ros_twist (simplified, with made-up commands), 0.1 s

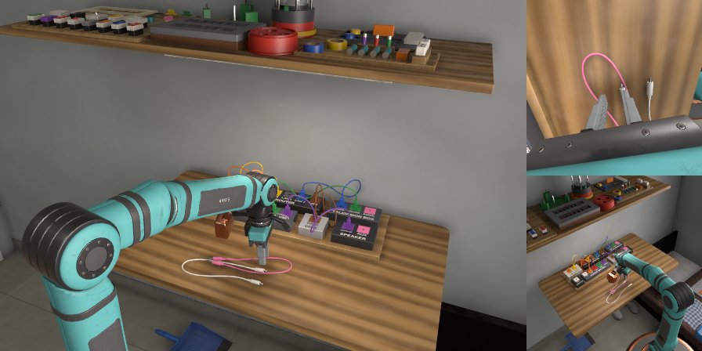R 579 5 42, 3 -6 -100, -92 -39 0, 26. Base. Camera -248 -594 864, 71 52 -48, 59 -81 1

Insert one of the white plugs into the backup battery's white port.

twist: {linear: {x: 0.060, y: -0.042, z: -0.054}, angular: {x: 0.00, y: 0.00, z: 0.00}}
gripper: {position: 0.026}
cmd_vel: {linear: {x: 0.000, y: 0.000}, angular: {z: 0.00}}
